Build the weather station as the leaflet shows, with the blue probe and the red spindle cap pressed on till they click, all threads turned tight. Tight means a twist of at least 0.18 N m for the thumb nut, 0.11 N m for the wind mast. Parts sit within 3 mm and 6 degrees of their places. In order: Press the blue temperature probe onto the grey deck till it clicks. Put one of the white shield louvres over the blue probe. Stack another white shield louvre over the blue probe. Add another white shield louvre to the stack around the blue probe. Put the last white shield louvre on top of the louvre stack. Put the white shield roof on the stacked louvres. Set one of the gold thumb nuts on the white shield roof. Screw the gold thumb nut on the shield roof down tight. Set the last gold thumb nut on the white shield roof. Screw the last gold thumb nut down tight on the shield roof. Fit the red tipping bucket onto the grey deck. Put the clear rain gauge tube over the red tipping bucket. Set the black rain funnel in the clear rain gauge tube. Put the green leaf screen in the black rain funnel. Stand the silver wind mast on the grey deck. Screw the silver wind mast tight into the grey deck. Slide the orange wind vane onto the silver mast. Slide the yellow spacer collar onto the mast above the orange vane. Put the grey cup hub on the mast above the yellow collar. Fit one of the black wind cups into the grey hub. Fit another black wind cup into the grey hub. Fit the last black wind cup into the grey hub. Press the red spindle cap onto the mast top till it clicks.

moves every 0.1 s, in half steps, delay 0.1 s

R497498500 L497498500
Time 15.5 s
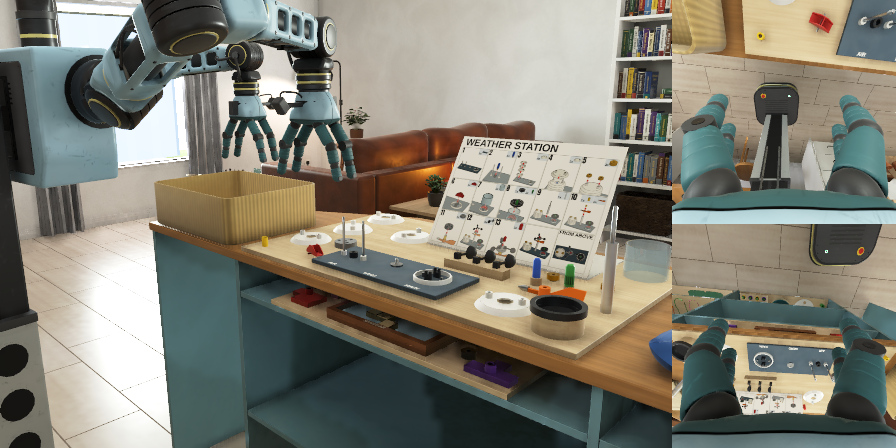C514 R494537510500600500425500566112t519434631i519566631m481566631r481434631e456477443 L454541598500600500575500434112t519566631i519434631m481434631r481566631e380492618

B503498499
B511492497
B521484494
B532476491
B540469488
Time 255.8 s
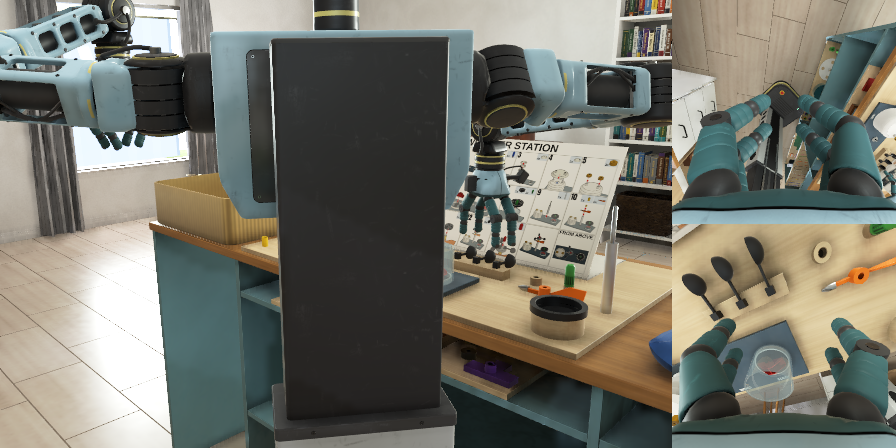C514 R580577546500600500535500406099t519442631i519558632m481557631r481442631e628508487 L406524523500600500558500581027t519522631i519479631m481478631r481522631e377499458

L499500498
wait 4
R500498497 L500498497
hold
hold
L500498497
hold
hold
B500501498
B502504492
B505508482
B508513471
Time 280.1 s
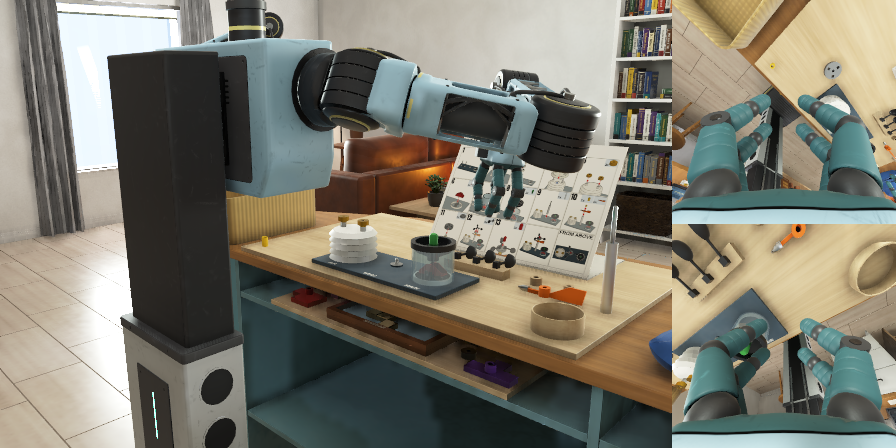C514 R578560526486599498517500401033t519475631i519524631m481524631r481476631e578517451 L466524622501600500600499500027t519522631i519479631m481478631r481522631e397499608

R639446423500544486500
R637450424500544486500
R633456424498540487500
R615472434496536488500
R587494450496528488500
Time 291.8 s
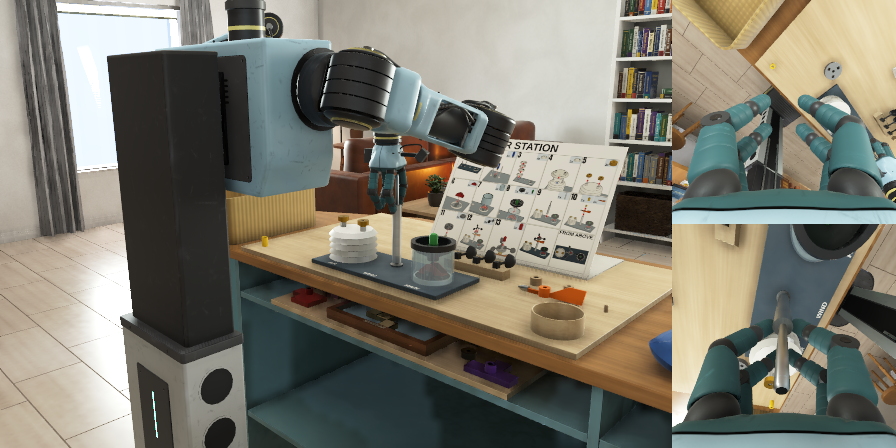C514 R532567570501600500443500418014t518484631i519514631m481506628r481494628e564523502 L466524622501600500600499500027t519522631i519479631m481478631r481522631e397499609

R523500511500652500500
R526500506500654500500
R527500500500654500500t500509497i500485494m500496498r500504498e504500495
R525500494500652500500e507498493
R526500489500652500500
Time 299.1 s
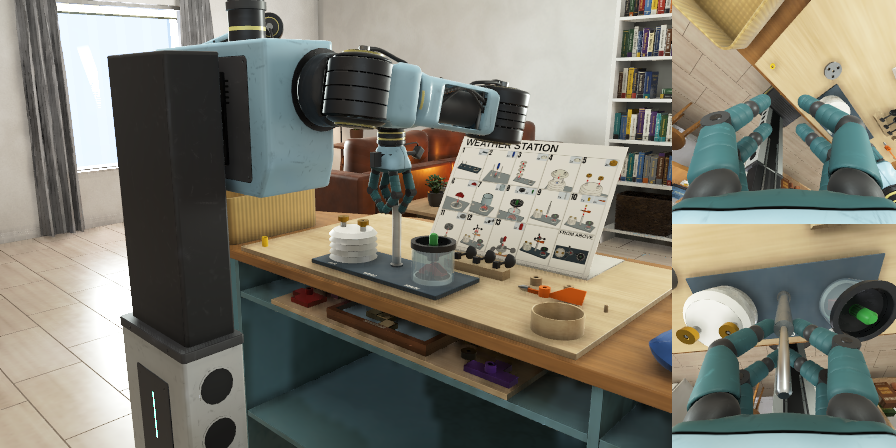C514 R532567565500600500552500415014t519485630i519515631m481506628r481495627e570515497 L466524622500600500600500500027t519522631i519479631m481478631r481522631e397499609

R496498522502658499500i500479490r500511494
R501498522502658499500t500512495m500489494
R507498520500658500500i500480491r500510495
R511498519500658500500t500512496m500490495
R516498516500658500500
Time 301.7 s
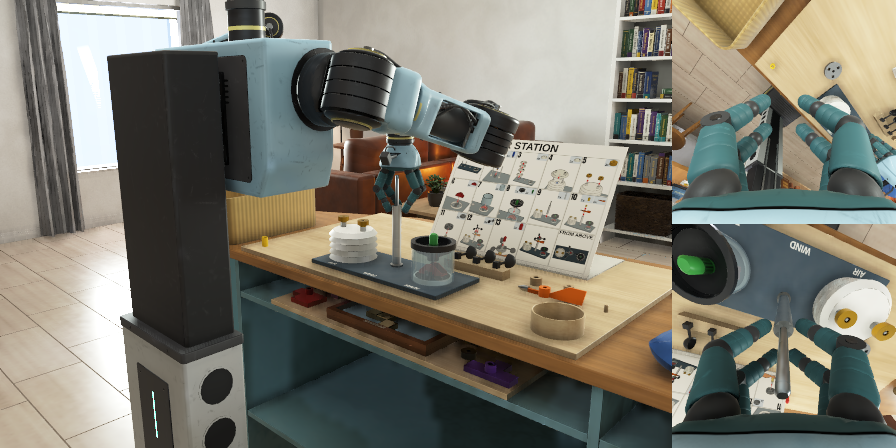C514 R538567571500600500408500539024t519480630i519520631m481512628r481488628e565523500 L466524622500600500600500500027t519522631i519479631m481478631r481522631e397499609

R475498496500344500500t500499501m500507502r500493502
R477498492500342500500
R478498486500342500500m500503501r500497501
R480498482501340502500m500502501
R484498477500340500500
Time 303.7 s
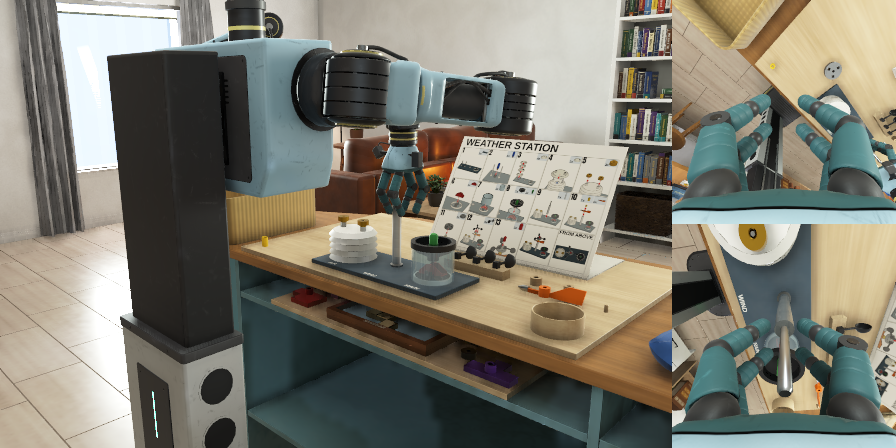C514 R539567564500600500574500568026t519479631i519521631m481521631r481479631e572511494 L466524622501600500600499500027t519522631i519479631m481478631r481522631e397499609

R510500520500342500500
R505498521500348500500
R502498516500388500500
hold
hold
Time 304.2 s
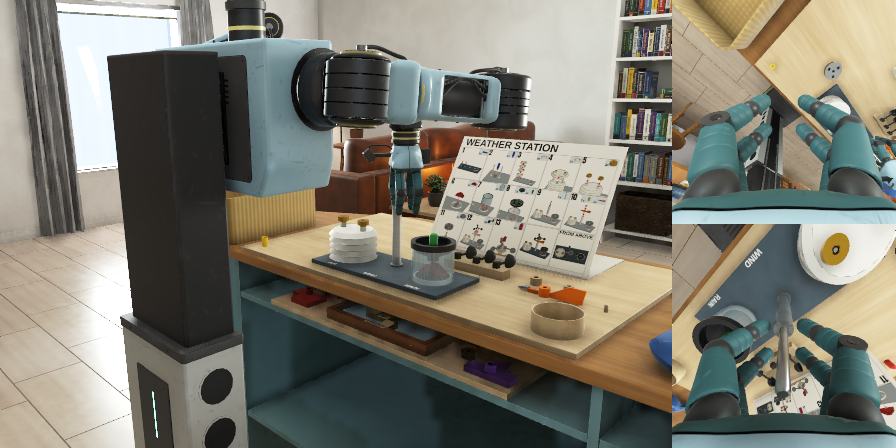C514 R541567568500600500487500599026t519479631i519521631m481521631r481479631e571509497 L466524622500600500600500500027t519522631i519479631m481478631r481522631e397499609

hold
hold
hold
Rt500505500i500496500m500495500r500504500
hold
Rt500506500i500496500m500495500r500504500
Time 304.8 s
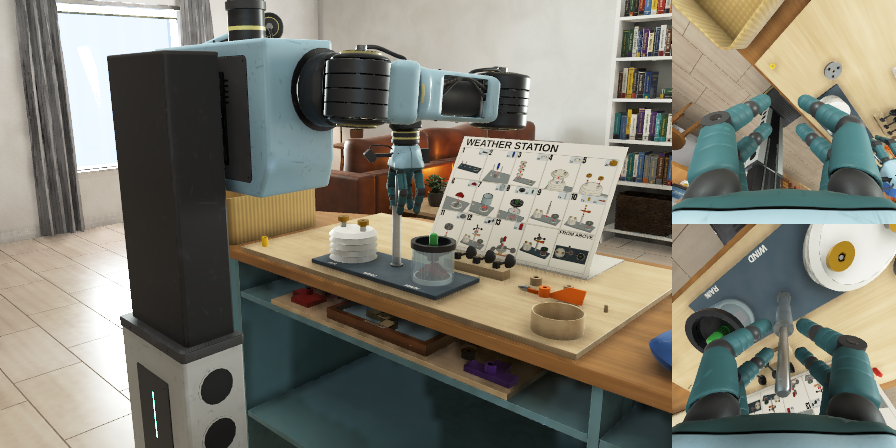C514 R541567568500600500480500598024t519480631i519520631m481520631r481480631e570509498 L466524622501600500600499500027t519522631i519479631m481478631r481522631e397499609

R499498496500502500500i500496500m500496500r500504500
R499498496500504500500t500506497i500492497m500492497r500508497
R499498496500508500500t500512494i500482492m500483492r500517492
R500500493500524500500t500515493i500477489m500479489r500521490
R500498490500546500500m500485492r500515493
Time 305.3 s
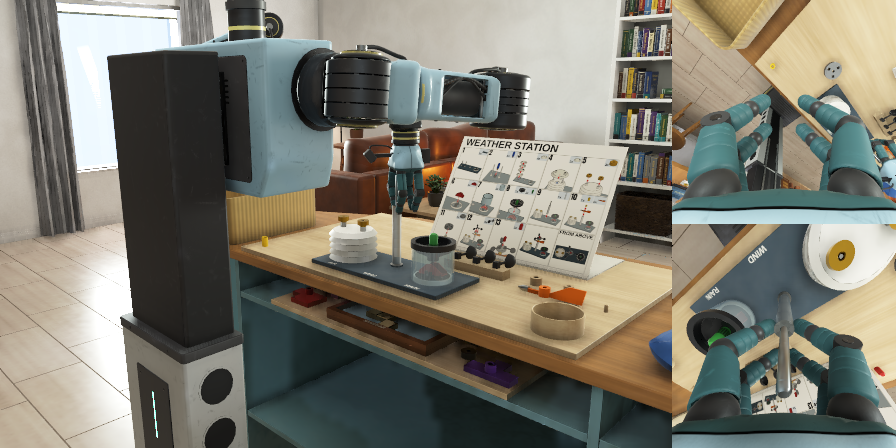C514 R541567568500600500483500598014t518485630i519516630m481506627r481493627e570509498 L466524622500600500600500500027t519522631i519479631m481478631r481522631e397499609

R500498483500584500500t500516493i500477489m500487493r500513494
R496498478500616500500m500487494r500512494
R493498476500640500500t500515494
R487498475502652499500
R484498477502656499500t500514494i500478490m500489494r500511494
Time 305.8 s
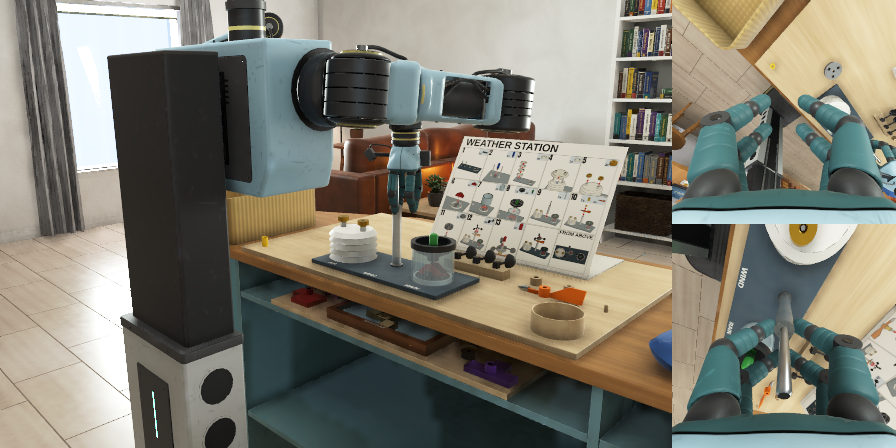C514 R540567565500600499546500589014t518486630i519515630m481505627r481494627e572510496 L466524622501600500600499500027t519522631i519479631m481478631r481522631e397499608

R480498482500658500500t500514495i500479491r500510495
R478498486501658502500t500513495i500480491m500490495r500509495
R476498490501658502500
R475498496500658500500t500512495i500481492m500491496r500508496
R476498500500658500500i500482492m500492496
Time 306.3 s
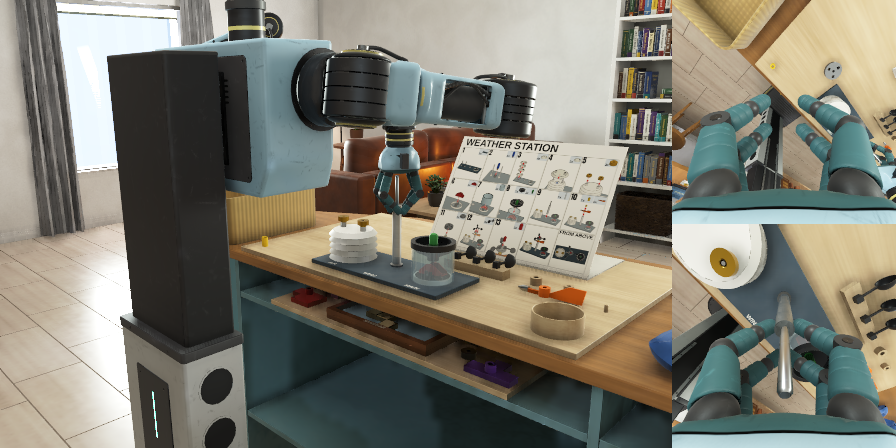C514 R536567563500600500600500504014t518486630i519516630m481505627r481494627e572512494 L466524622501600500600499500027t519522631i519479631m481478631r481522631e397499608

R477498506500658500500t500511496i500482493r500507497
R478498511500658500500i500483493m500493496
R483498514500658500500m500493497
R486498518500658500500m500494497r500506497e482520523
R492498520500658500500
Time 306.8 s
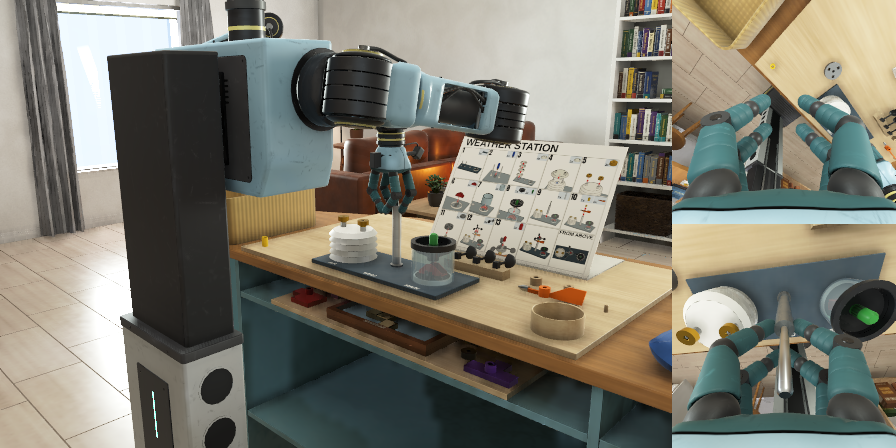C514 R532567565500600500552500414014t518485630i519516630m481506627r481494627e570514497 L466524622500600500600500500027t519522631i519479631m481478631r481522631e397499609

R497498520502658499500t500510496i500484493
R502498520502658499500i500484494r500505498
R507498520500658500500m500495498
R513498518500658500500i500485494
R516498516500658500500
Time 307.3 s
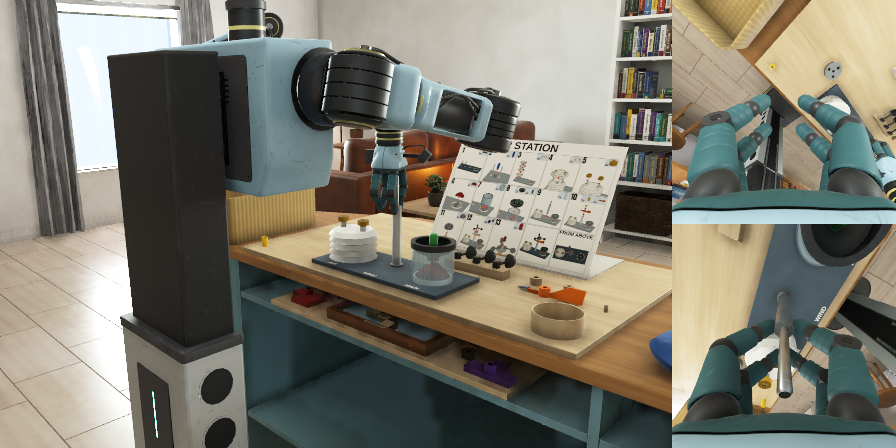C514 R532567570500600500450500413014t518485631i519516631m481506628r481494628e567518501 L466524622500600500600500500027t519522631i519479631m481478631r481522631e397499608

R520500510499658498500
R522500506499658498500
R523498501500658500500
R524498495502658499500
R523498491502658499500
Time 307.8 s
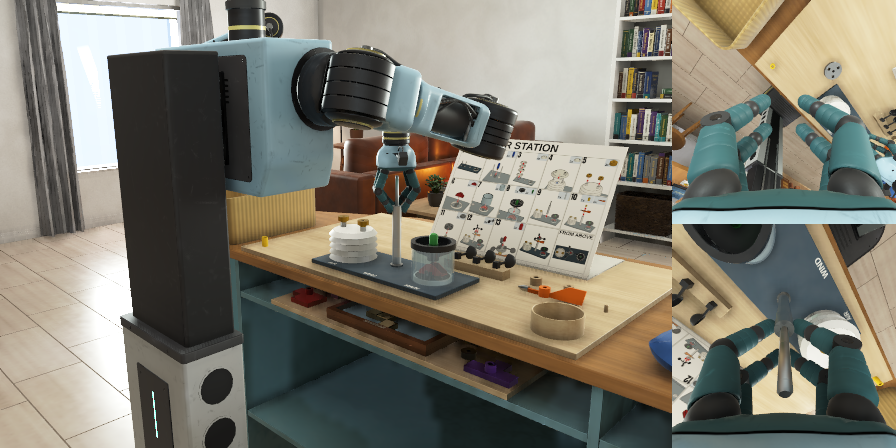C514 R537567572500600500400500502014t518485631i519516631m481506628r481494627e565520502 L466524622501600500600499500027t519522631i519479631m481478631r481522631e397499608

R520498486500650500500
R515498487500612500500
Rt500509497i499485494
hold
hold
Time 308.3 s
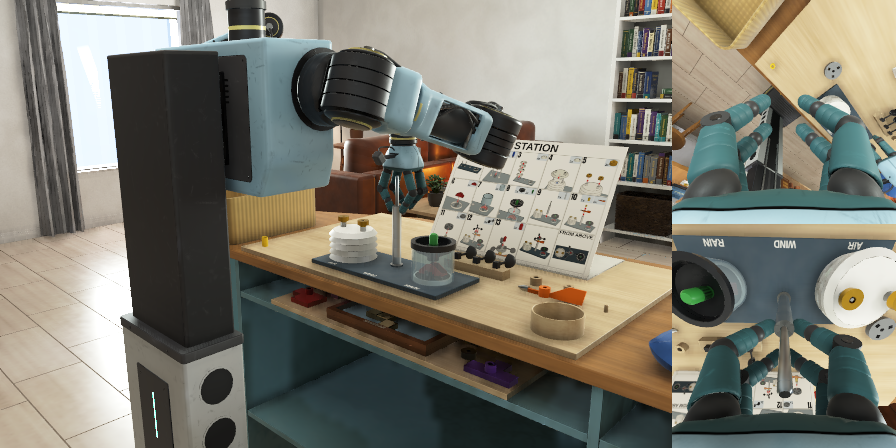C514 R540567570500600500431500572014t518485631i519516631m481506628r481494627e566523499 L466524622501600500600499500027t519522631i519479631m481478631r481522631e397499608

hold
Ri499486494m500496498r500504498
Rt500507498i499489496r500503499
R499498498500498500500t500502500i500496499m500499500r500501500
R499498498500494500500t500499500i500501500m500501500r500499500
R497500500500482500500t500497500i500503500m500503500r500497500
R496500501500462500500t500495500i500505500m500505500r500495500
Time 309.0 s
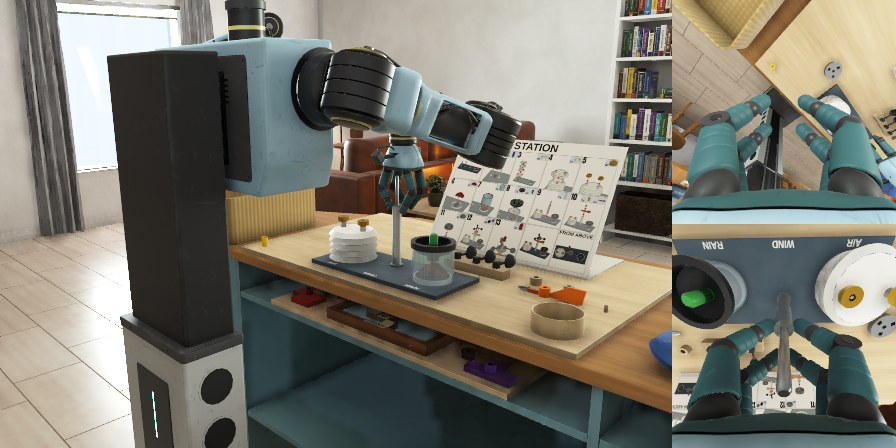C514 R540567570500600500432500573017t518484631i519517631m481507628r481493628e566523499 L466524622501600500600499500027t519522631i519479631m481478631r481522631e397499608

R488500504500424500500
R484498504500388500500t500498500i500502500m500507501r500494501
R479498505500360500500m500508502r500493502
R477498502500348500500m500508502r500493502
R475498496500342500500m500506502r500494502
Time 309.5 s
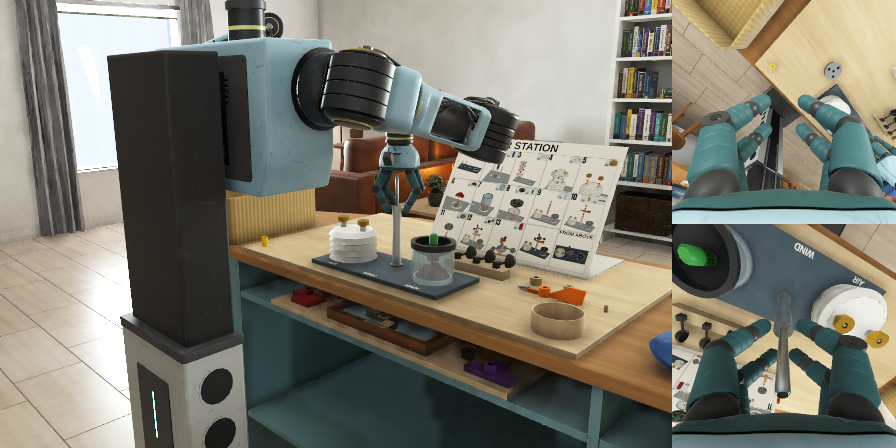C514 R538567572500600500404500529025t518479631i519521631m481514629r481486629e566521501 L466524622500600500600500500027t519522631i519479631m481478631r481522631e397499609

R474498491500342500500
R478498486501342502500m500502501r500497501
R480498482500340500500
R484500477500340500500t500499500m500501500
R489500474500340500500m500501500
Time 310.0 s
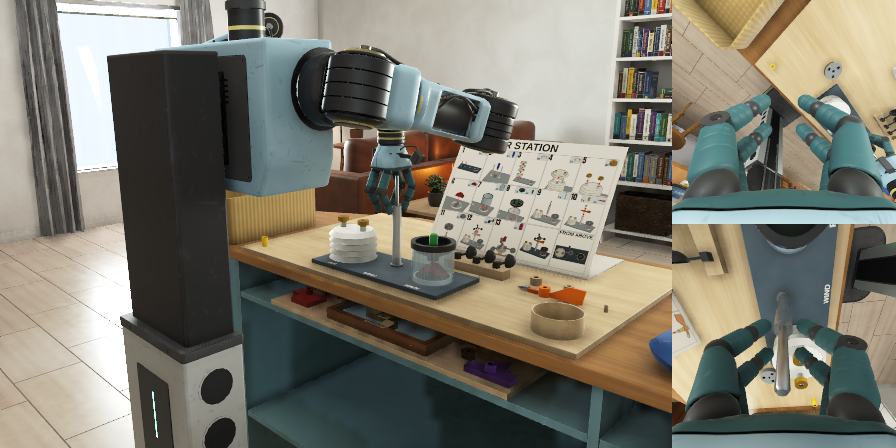C514 R533567571500600500428500431025t518479631i519521631m481520631r481480631e566518502 L466524622501600500600499500027t519522631i519479631m481478631r481522631e397499609

R495498472500342500500
R499498471500342500500
R505498472500342500500
R509500474498340501500
R513500476498340501500
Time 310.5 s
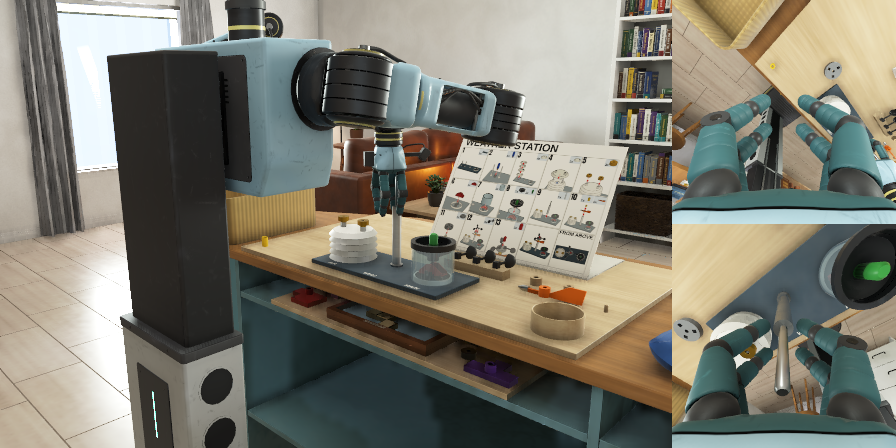C514 R532567566501600500527500404026t518478631i519521631m481521631r481479631e569515499 L466524622501600500600499500027t519522631i519479631m481478631r481522631e397499609

R518500480500340500500
R521498485500340500500
R523498488500342500500
R525498494500342500500
R524498500500342500500
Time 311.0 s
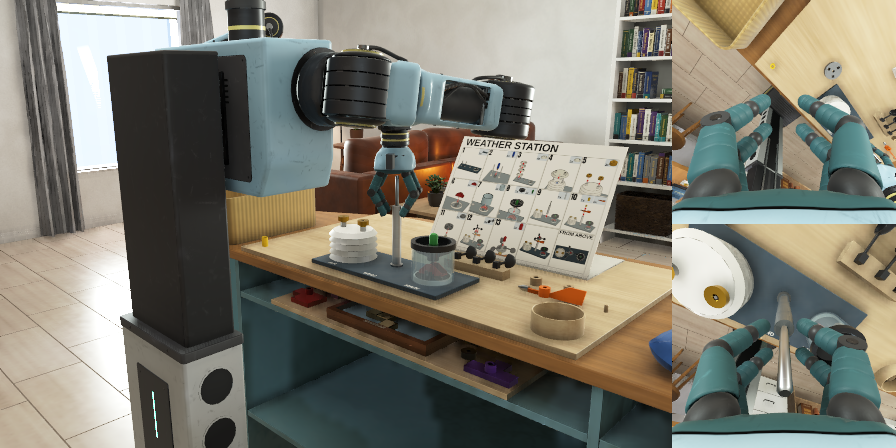C514 R535567563500600500595500468026t518478631i519521631m481521631r481479631e571512495 L466524622501600500600499500027t519522631i519479631m481478631r481522631e397499609

R523498505500340500500
R521500509500340500500
R519500513500340500500
R514500517500340500500
R510498520500340500500
